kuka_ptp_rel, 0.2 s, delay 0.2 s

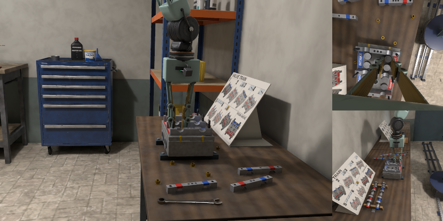R joints 67 50 102 0 28 112, 333 -727 122, 0 0 -100, -1 100 0, 26. Torso joints 224. Base. Camera -716 -543 427, 96 -13 -23, -12 -99 3

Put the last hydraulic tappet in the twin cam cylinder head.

GRIP(36.6)
